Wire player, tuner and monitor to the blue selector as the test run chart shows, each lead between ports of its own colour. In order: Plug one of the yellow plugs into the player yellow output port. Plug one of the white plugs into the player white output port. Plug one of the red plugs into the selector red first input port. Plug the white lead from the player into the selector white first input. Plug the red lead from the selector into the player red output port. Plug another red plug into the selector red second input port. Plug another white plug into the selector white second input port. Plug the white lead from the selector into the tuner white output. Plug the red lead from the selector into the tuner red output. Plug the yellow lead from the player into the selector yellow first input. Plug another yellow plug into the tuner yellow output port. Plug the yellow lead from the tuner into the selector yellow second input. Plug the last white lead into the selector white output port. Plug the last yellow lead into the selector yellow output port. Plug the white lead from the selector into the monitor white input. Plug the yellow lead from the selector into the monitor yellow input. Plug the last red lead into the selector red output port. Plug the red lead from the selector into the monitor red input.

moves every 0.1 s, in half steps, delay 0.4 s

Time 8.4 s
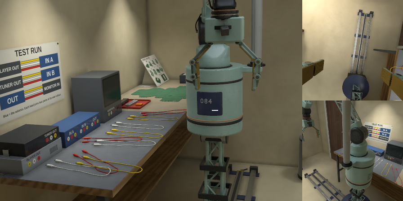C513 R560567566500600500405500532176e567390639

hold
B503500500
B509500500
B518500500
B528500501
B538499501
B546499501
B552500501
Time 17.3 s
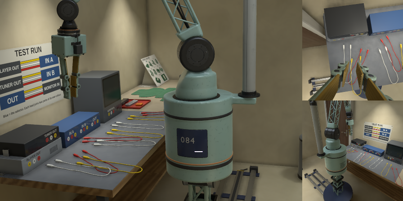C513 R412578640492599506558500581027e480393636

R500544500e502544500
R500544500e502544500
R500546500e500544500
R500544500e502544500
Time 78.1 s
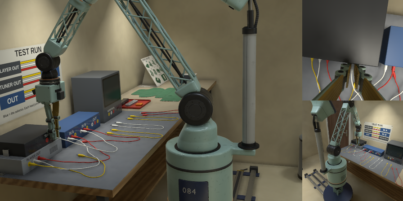C513 R383631666497600501533500595013e462458651

R520462522500498500504
R533456548500490502500
R540464573500480504500
R546482594499472506500
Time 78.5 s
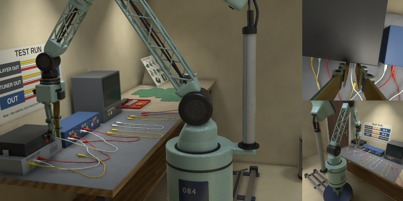C513 R383630667497600501533500595022e462457651

R545498602501468506500
R545510606504466504500
R545516606504468504500
R542526597504478502500
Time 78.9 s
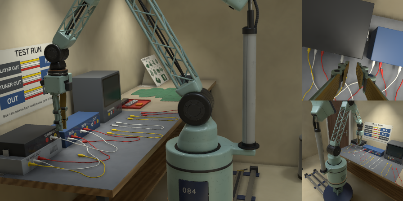C513 R389623676495600501526501597026e472453655

R539536585504488500500
R527538561
R520532540
R510518519
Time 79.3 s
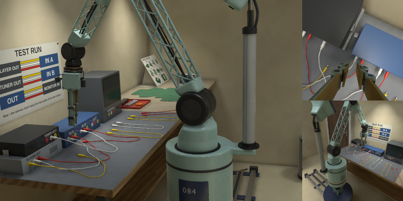C513 R398623697490599498502502600026e478451666

R503508506504500498500
hold
hold
R506516499502500500494
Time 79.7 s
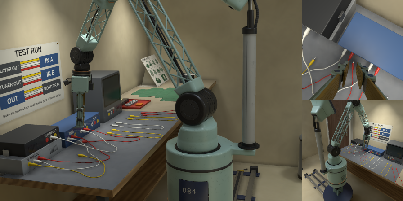C513 R405631712489599498496502600026e477454676

R512536499
R516556502
R518564502500498500500
R516564500
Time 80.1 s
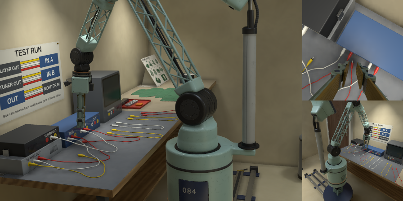C513 R405631712490599499496501600026e476454676

R510556499
R508544499
R504534500
R500518502
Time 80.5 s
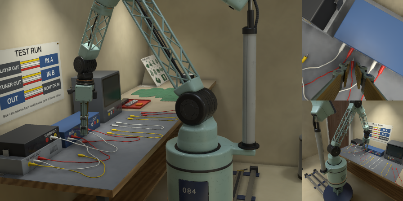C513 R408643712490599499495500600020e471458680

hold
R500498500
R500500500500500500480
hold
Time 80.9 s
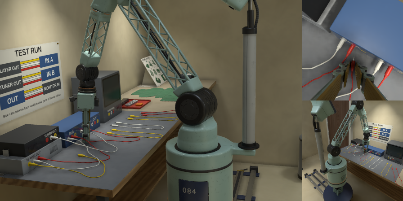C513 R409652712490599499495500600020e465463684

R500500500
hold
hold
hold
hold
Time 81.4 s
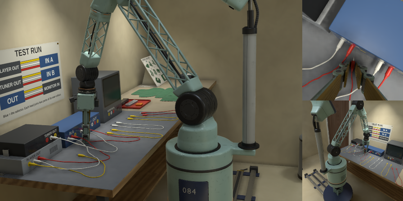C513 R409652712490599499495500600017e465463684

hold
R500480496
R499456490
R498428484
R494414479
R492406467
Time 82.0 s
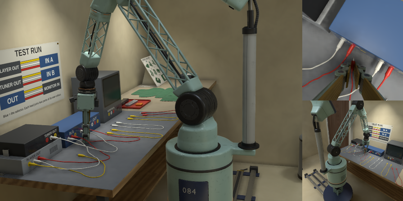C513 R409652712490599499495500600011e465463684

R485412454
R477434433498510498500
R471456414498520500500
R464480403498526500500
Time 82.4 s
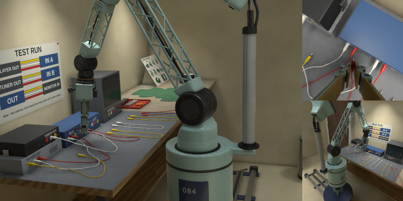C513 R409636708489599500495500600011e474456677

R465494400498524500500
R461502397496522500500
R463504397496522502500
R461508401496524502500
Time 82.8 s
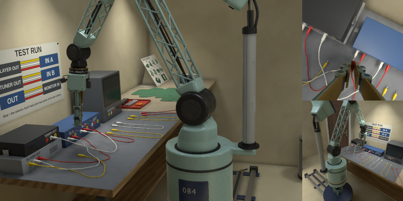C513 R404624694490599502505499600011e482449664

R460512409496524502500
R460518425494518501500
R462524441494510501500
R466526462
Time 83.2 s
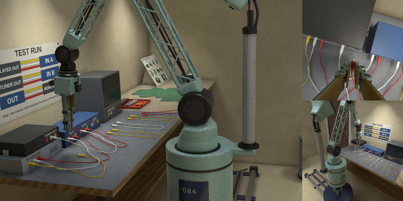C513 R397624673491599505522498597011e479449653

R472524477
R485518490
hold
hold
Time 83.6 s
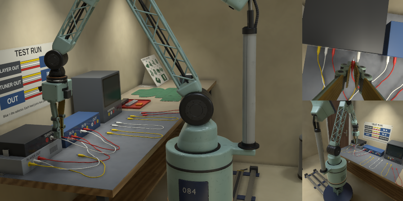C513 R389627658491600505533498594011e472452646

hold
R492500503
R483500506
R477500508
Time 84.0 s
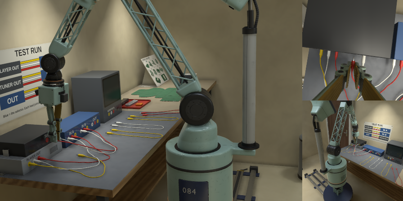C513 R386630656491600503533500594011e467454645

R477500508
R477500510
R477500510
R481500506
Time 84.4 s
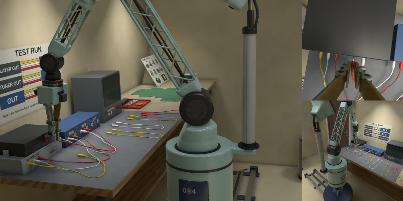C513 R384630657491600503533500594011e466454646

hold
R498500502
R502500500
R504500498
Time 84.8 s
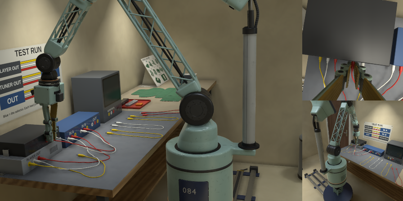C513 R380630658492600502533500595011e463456647

hold
hold
R504500500500500500511
hold
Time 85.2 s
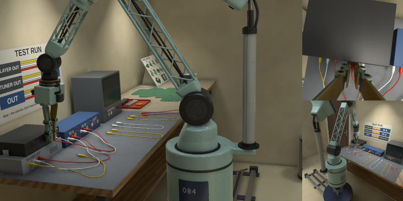C513 R380630658490599503533501595011e464456646

hold
hold
hold
hold
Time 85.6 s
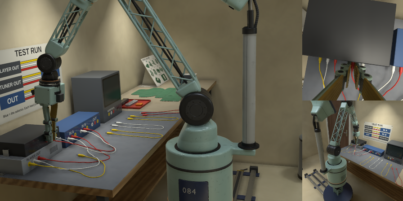C513 R380630658490599503532500595011e464456646

R506488497
R521470494
R547460493500504498504
R578466490497512492500
R592490488495514489500
